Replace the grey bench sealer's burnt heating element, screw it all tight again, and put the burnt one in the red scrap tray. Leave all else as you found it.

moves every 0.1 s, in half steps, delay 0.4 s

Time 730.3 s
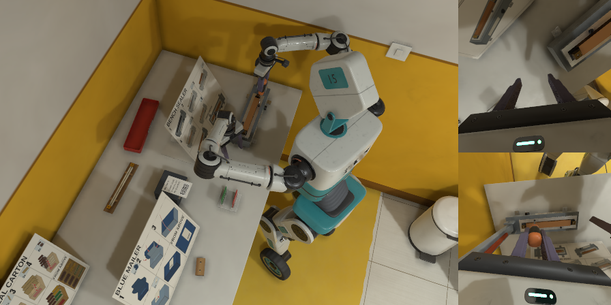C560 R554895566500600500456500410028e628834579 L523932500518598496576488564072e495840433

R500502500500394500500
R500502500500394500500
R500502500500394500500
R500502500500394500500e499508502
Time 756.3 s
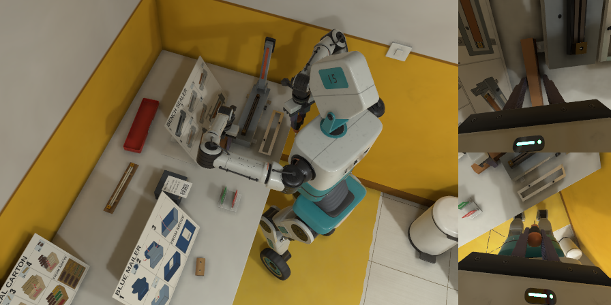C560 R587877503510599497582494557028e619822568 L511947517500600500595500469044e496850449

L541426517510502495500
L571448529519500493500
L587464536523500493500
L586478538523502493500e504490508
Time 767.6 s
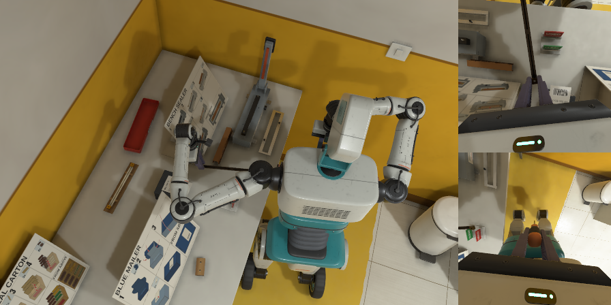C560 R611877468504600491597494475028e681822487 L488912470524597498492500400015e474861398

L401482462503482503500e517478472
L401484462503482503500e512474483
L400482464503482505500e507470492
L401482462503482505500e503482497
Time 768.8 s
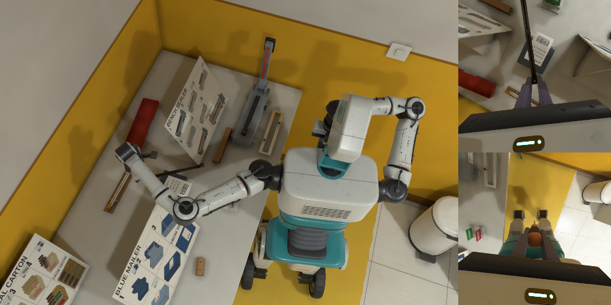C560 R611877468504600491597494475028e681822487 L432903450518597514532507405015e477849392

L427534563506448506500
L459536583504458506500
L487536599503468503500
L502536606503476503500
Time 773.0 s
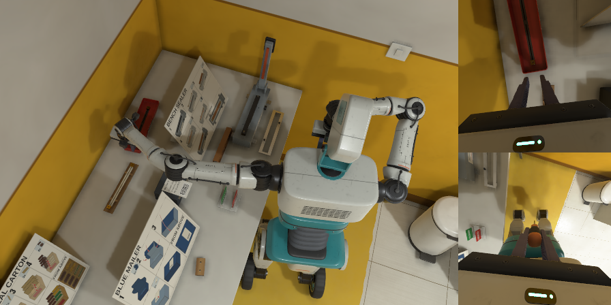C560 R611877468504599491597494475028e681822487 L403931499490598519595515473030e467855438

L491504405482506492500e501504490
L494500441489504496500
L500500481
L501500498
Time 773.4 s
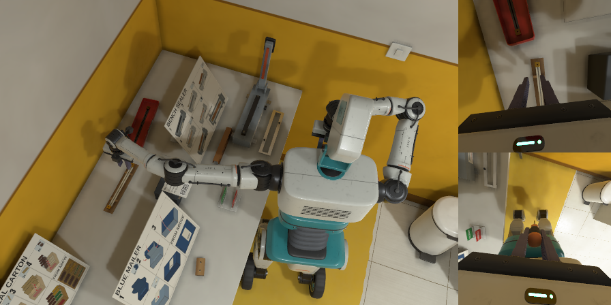C560 R611877468504600491597494475028e681822487 L402931478496600508595506468030e466853432

hold
L500504500
L494528494
L489550488
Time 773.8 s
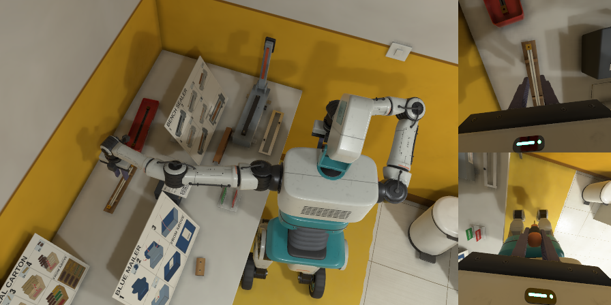C560 R611877468504600491597494475028e681822487 L401932465500600500594500465030e466853430

L492554491
L497544495
L499532497500498500500
L498520499
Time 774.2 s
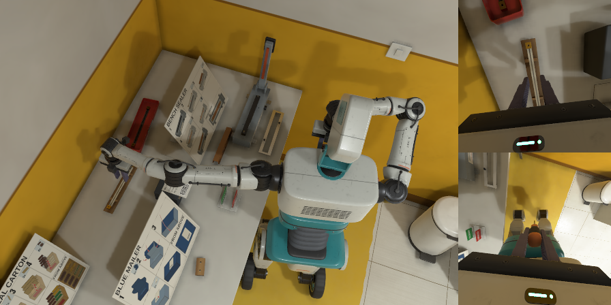C560 R611877468504600491597494475028e681822487 L400936464500600500594500465030e466854431

L499510502
hold
hold
hold
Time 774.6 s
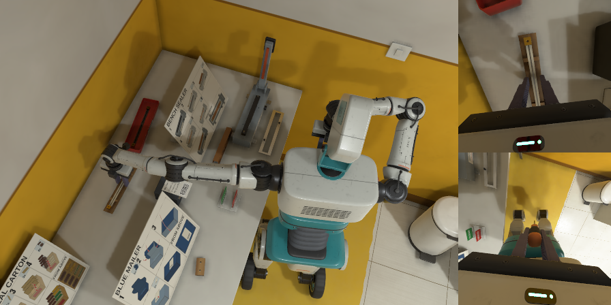C560 R611877468504600491597494475028e681822487 L399944463500600500594500466030e466857437

L500500500500500500495
hold
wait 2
L500500500500500500495
hold
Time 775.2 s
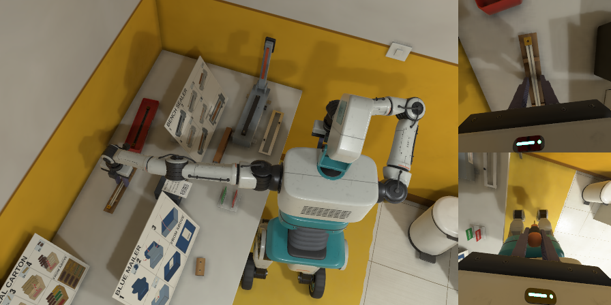C560 R611877468504599491597494475028e681822487 L399946463500600500594500466030e467857438

L500500500500500500495
hold
L500500500500500500495
hold
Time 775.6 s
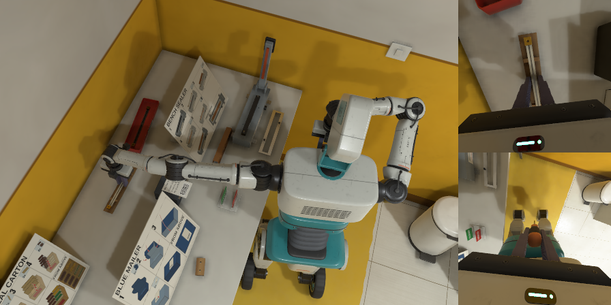C560 R611877468504599491597494475028e681822487 L399946463500600500594500466020e467857438

L500500500500500500496
hold
L500500500500500500496
L500500500500500500504
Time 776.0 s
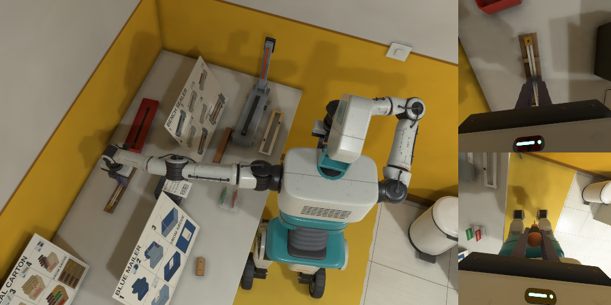C560 R611877468504600491597494475028e681822487 L399946463500600500594500466013e467857438

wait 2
L500480500
L504458499500502500500
L519438493501508498500
L533428489501514498500
L551432485500520500500e512468403
L571446481500528500500
L585454477501534498500
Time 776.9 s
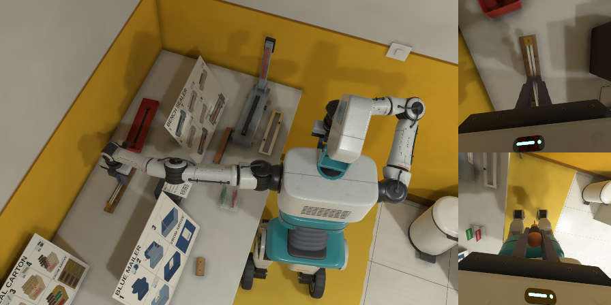C560 R611877468504599491597494475028e681822487 L399941463500600500594500465013e466856434

L591456477499536497500
L597460487499532496500
L601468499499526496500e528484444
L603478514499518496500
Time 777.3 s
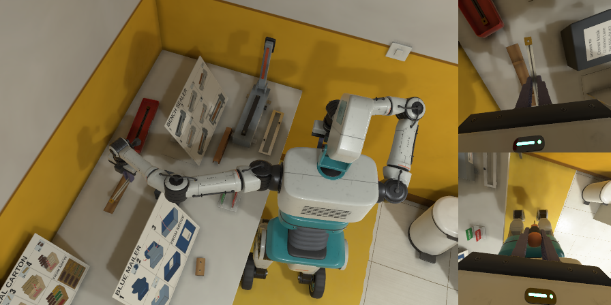C560 R611877468504599491597493475028e681822487 L412926460498600500586501448013e469848414

L602488528499510496500
L602494537
L602498541501502496500e499500502
L602498543501502496500
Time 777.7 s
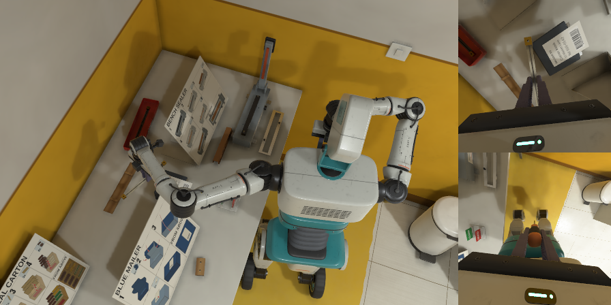C560 R611877468504599491597494475028e681822487 L433917458498600500572501431013e476842397

L599498544
L599498544
L599496544
L597496544501502498500e478514541
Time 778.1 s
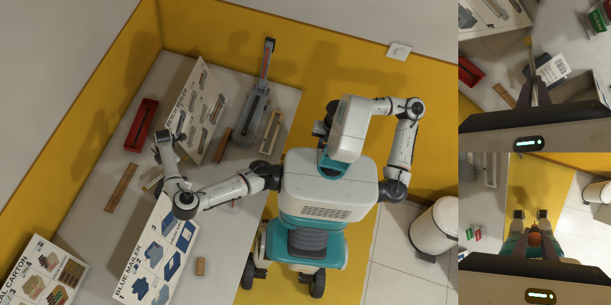C560 R611877468504599491597494475028e681822487 L455915466498600500570501428013e478840394

L597496544
L597494544
L597496544
L572498531
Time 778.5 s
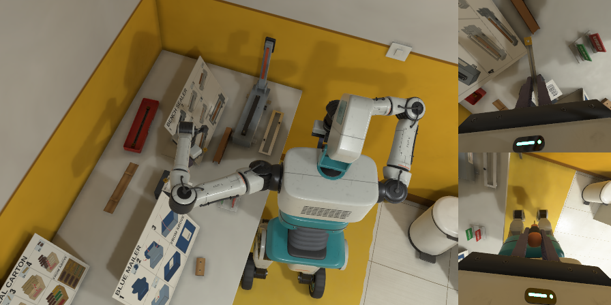C560 R611877468504599491597494475028e681822487 L473914474499600500570501428013e475839399

L532498512
hold
hold
hold
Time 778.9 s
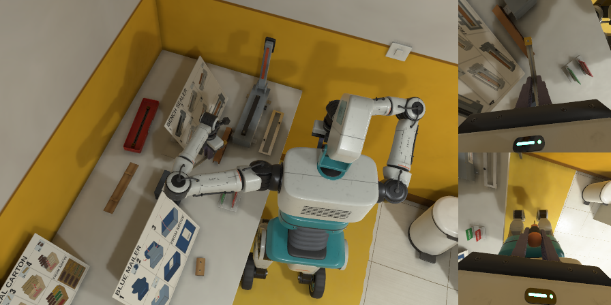C560 R611877468504600491597494475028e681822487 L497913485499600500569501427013e470843413

hold
B500500498
B500500489
B500500472
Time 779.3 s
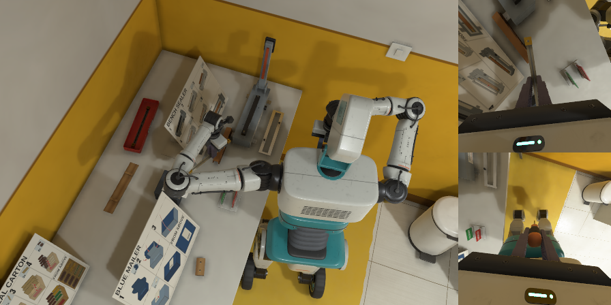C560 R611877468504600491597494475028e681822487 L499913485500600500569500428013e469844416

L501500503500502500500 B500500455
B500500444
B500500438
B500500438
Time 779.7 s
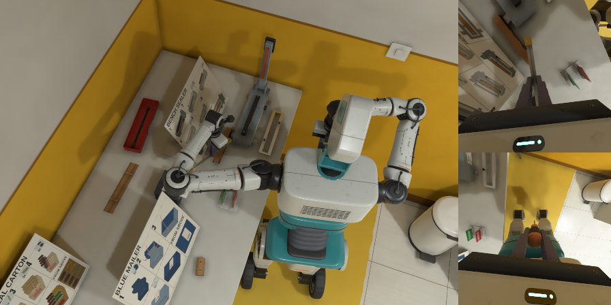C560 R612877468504599491596494474028e682822486 L499913486500600500568500427013e469844418

B500500445
B500500457
B500500473
B502500490
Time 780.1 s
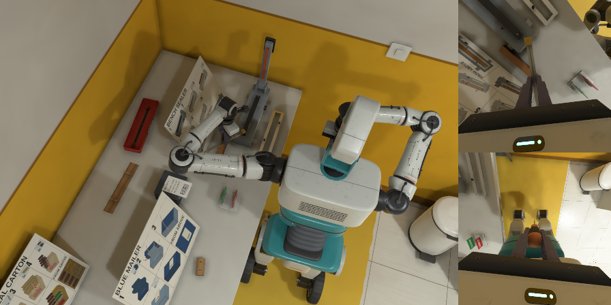C560 R622877466502600490590494457028e693822472 L515913505500600500553500415013e471844440

L498500499 B510500500
L498500499 B523500502
B537500500
B549500499
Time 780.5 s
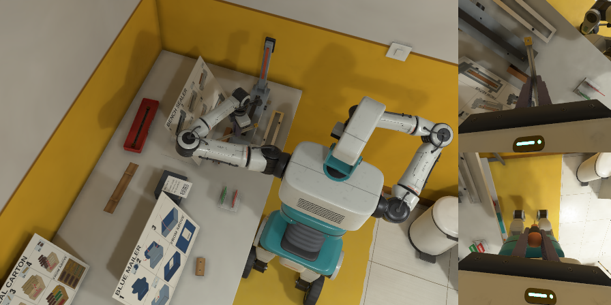C560 R628877463501600490584494447028e700822459 L526913514500600500543500410013e476844457

B556500499
B559500499
B559500499
B554500499
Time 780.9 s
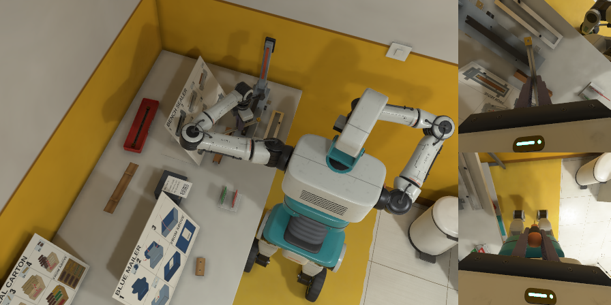C560 R632877474501600490584494447028e704822468 L530913524500600501543500410013e480843465

B546500499
B535500499
B522500500
hold
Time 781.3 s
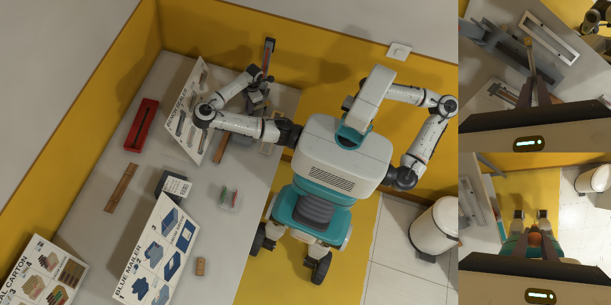C560 R643877498501599490584494447028e714822491 L541913548500600500543500409013e490844489

B500500505
B498500513
B499500521
B500500529
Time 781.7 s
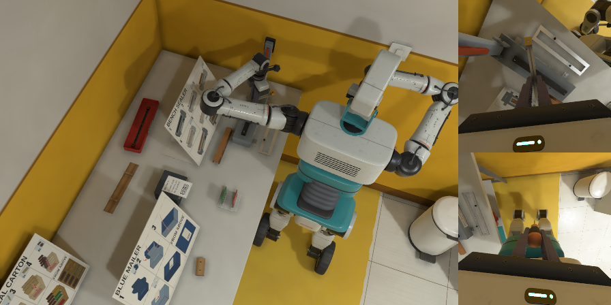C560 R649877511501599490584494447028e721822506 L547913561500600500542500409013e497844504

B501500538
L499500497 B501500545
B501500552
B500500558
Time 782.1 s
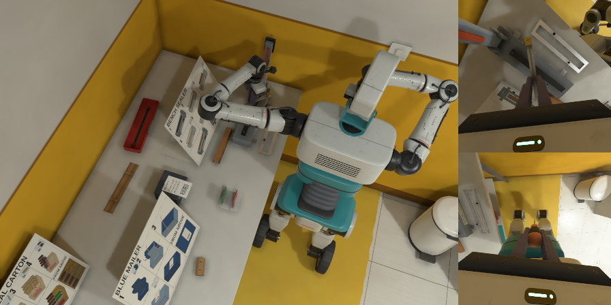C560 R646877510502600490586494450028e719822509 L543913557500600500546500411013e495844499

R498500499 B500500564
L498500499498498499500 B500500569
B500500573
B500500576
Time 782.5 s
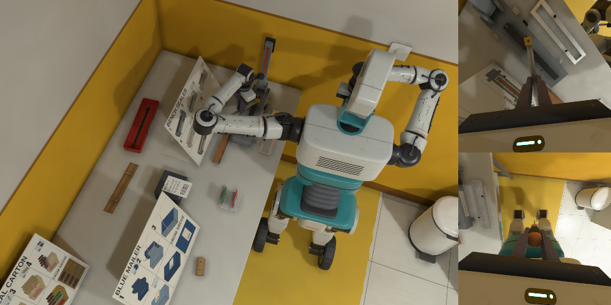C560 R638877514503599490593494464028e712822521 L529913544500600500559500419013e491843481

B500500579
B500500581
B500500581
B500500581
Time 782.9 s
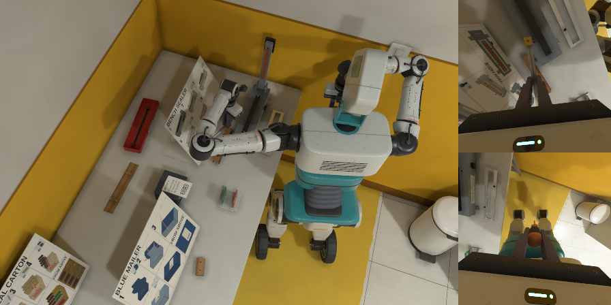C560 R626877516505599491599494484028e697822538 L513913521501600500576499434013e490843454

B500500580
B500500578
B500500576
B500500572
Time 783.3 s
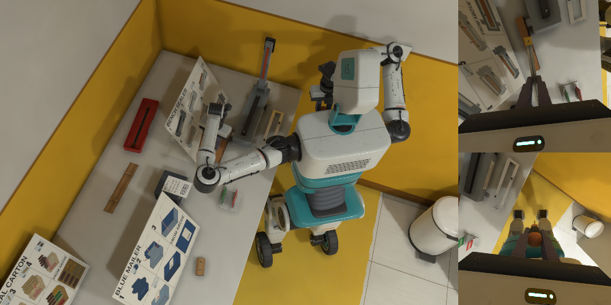C560 R612877514507599493599494509028e675822554 L501913492500600500589500455013e495843421

B500500567
B500500562
B500500556
B500500549
